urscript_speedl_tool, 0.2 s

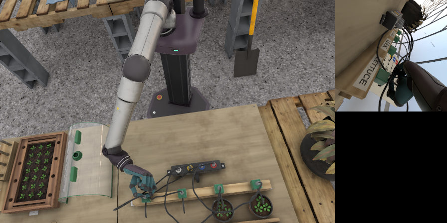R -180 840 104, 14 9 -99, 99 -6 13, 0, tips 15 35 106, 19 56 109, 7 44 65, -10 42 57, -22 41 52. Base. Camera 958, -10 87 49, 99 11 0

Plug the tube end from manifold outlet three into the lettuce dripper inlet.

speedl(in_tool([-0.002, -0.001, -0.002, 0.00, 0.00, 0.00]), a=5)
rq_move(233)
set_thumb([0.000, -0.047, 0.020])
set_index([-0.007, 0.057, 0.013])
set_middle([0.000, -0.002, 0.021])
set_ring([0.001, -0.009, 0.019])
set_little([0.000, -0.009, 0.016])
set_base([0.000, 0.000, 0.00])
